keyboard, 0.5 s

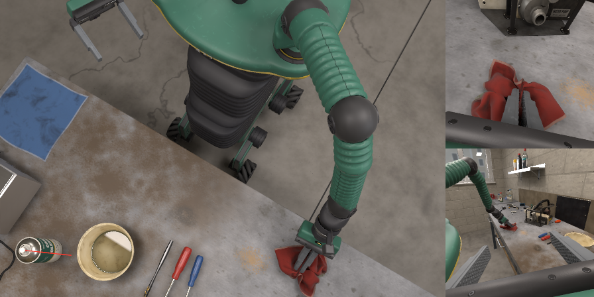R -262 1026 509, 57 21 -79, -77 -19 -60, 110. L 218 1321 -32, -30 75 -60, -89 1 45, 7. Camera 2240, 0 97 23, 100 0 0

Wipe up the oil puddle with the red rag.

R> a1 w1 L> d77 r1 w32 q8
